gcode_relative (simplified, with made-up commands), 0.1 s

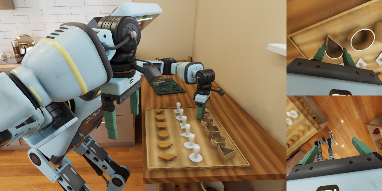R 378 -261 296, 0 0 -100, 0 -100 0, 110. L 518 323 35, 0 1 -100, -17 -99 -1, 51. Base. Camera 583 -637 549, -35 85 -40, 93 37 -2

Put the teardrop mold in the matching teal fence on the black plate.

T2 G91 G1 X0.0 Y0.1 Z7.0 A0.0 B0.0 C0.0 S41.9
